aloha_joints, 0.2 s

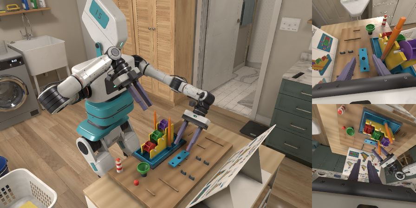R joints 119 42 -76 125 -92 98 -101, 442 -137 325, 64 4 -77, -5 100 1, 26. L joints 70 11 -54 55 -85 82 -62, 573 -44 97, -10 -70 -71, -99 13 1, 62. Torso joints 324. Camera 987 -792 832, -52 69 -51, 81 59 -3
[1.230, 0.197, -0.949, 0.963, -1.478, 1.426, -1.075, 0.49, 2.084, 0.741, -1.325, 2.173, -1.608, 1.706, -1.763, 0.20, 0.324]

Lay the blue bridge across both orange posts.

[1.230, 0.170, -0.958, 0.931, -1.489, 1.403, -1.084, 0.49, 2.076, 0.882, -1.292, 2.151, -1.592, 1.711, -1.925, 0.20, 0.324]
